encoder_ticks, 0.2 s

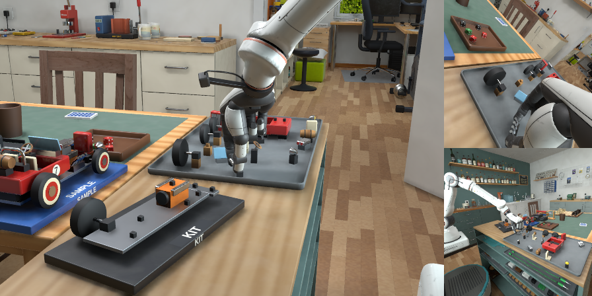R joints 35 20 109 -47 26 52, 555 -396 786, 0 0 -100, 51 -86 0, 16, tips 22 39 176, 22 91 178, 9 62 98, -14 57 87, -30 57 78. Torso joints 363. Base. Camera 270 585 1137, 29 -91 -30, -95 -31 1
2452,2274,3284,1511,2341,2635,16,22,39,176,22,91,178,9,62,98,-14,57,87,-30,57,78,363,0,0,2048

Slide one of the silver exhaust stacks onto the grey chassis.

2452,2264,3277,1532,2354,2606,1,22,53,173,24,80,175,9,62,94,-14,58,83,-30,58,75,363,0,0,2048
